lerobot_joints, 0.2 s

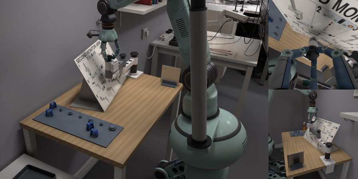R joints 9 11 97 1 62 76, 449 -68 1025, -1 -1 -100, 9 -100 0, 28, tips 0 -22 146, 17 9 145, -21 15 147. Torso joints 225. Base. Camera -214 1012 1529, 37 -79 -48, -89 -45 5
{"j1.pos": 8.5, "j2.pos": 10.8, "j3.pos": 97.5, "j4.pos": 1.2, "j5.pos": 62.2, "j6.pos": 75.8, "grip.pos": 20, "thumb_x.pos": 0.0, "thumb_y.pos": -21.8, "thumb_z.pos": 145.5, "index_x.pos": 16.9, "index_y.pos": 8.5, "index_z.pos": 145.1, "middle_x.pos": -20.9, "middle_y.pos": 14.7, "middle_z.pos": 146.8, "t1.pos": 225.0, "forward.pos": 0.0, "left.pos": 0.0, "turn_left.pos": 0.0}

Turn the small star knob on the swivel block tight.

{"j1.pos": 8.5, "j2.pos": 10.4, "j3.pos": 98.0, "j4.pos": 1.3, "j5.pos": 61.5, "j6.pos": 83.8, "grip.pos": 10, "thumb_x.pos": 1.0, "thumb_y.pos": 3.0, "thumb_z.pos": 131.7, "index_x.pos": -18.3, "index_y.pos": 5.7, "index_z.pos": 123.1, "middle_x.pos": 6.5, "middle_y.pos": -20.3, "middle_z.pos": 120.8, "t1.pos": 225.0, "forward.pos": -0.2, "left.pos": -0.2, "turn_left.pos": 0.0}
